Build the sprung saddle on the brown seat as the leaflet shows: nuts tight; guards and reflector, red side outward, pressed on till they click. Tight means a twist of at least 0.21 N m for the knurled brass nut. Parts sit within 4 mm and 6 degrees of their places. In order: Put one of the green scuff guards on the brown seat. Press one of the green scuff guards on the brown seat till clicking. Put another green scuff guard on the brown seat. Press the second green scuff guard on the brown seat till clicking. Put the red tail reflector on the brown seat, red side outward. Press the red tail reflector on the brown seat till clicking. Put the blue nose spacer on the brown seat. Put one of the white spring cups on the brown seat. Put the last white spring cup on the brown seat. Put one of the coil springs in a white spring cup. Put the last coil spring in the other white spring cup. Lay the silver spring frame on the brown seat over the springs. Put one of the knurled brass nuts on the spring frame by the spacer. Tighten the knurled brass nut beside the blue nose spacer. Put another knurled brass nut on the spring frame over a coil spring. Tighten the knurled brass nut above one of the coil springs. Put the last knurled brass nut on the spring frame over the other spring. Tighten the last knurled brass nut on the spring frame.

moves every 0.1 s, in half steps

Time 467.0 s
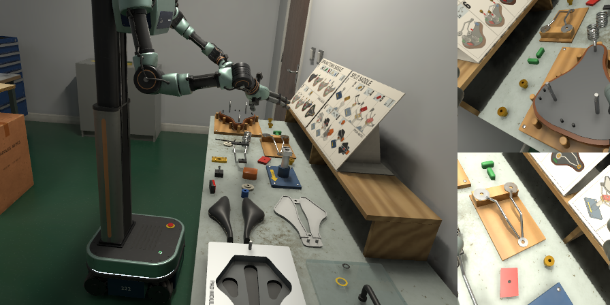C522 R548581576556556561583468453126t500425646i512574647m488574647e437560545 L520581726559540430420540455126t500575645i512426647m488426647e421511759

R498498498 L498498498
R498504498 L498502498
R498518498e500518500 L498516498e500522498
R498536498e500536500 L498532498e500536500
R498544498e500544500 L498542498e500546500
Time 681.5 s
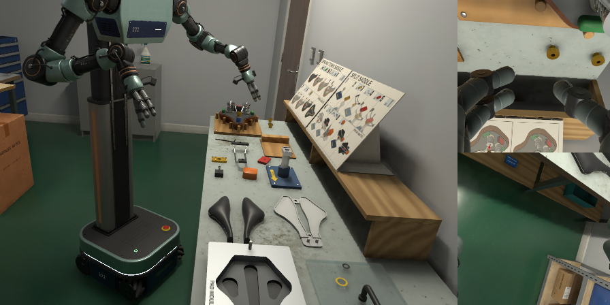C522 R439588529543583464535448422126t500425646i512574647m488574647e337562559 L547597690548588502496500600035t500527646i512475647m488475647e464536744

B491562500
B491562500
B492557499
B493549499
B495538500
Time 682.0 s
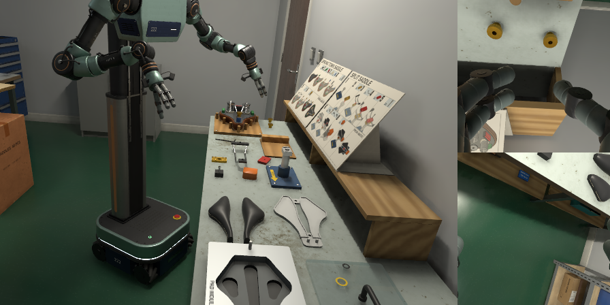C522 R450588558543583463535448422126t500425646i512574647m488574647e348561588 L558597719548588501496500600035t500527646i512475647m488475647e475536773

B497525500
B498512500
L495494489
hold
hold
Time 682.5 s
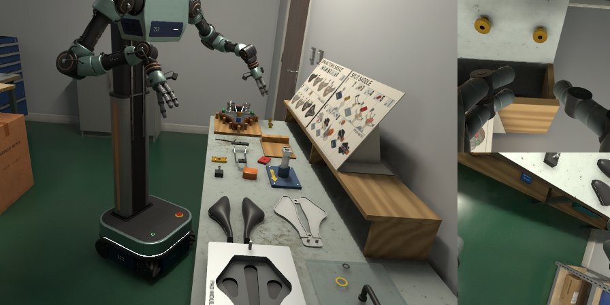C522 R450589560543583464535448422126t500425646i512574647m488574647e350561594 L559596721548588502496500600035t500527646i512475647m488475647e477537779

hold
hold
hold
hold
hold
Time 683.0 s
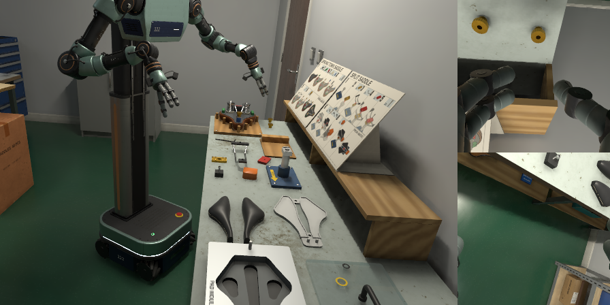C522 R451588562543583464535448422126t500425646i512574647m488574647e350561595 L559597722548588502496500600035t500527646i512475647m488475647e477536779

L503504498496492505500
L511516502491482511500
L521528505486472519500
L526536506485466525500
L529540504485460527500
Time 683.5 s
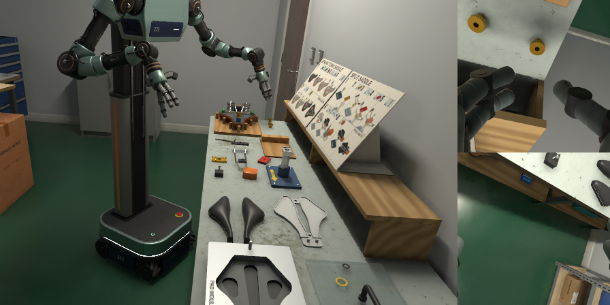C522 R451588561543583464535448422126t500425646i512574647m488574647e350561595 L564604723533594501474508596035t500527646i512475647m488475647e479546771

L528540502486458526500
L528540502488456528500
L528540505490458528500
L529546504494458526500
L527548504497460524500
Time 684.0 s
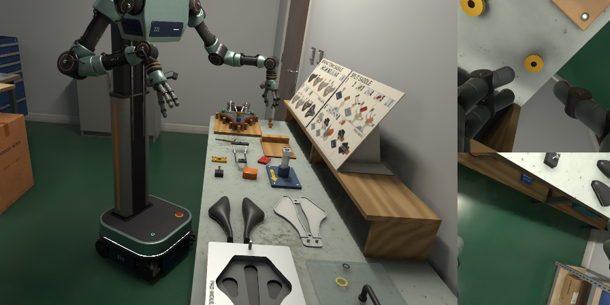C522 R451588561543583464535448422126t500425646i512574647m488574647e350561595 L572616724508600500437505578035t500527646i512475647m488475647e490554751

L517548503498470518500
L509540503500482510500
L502524503501492504500
hold
hold
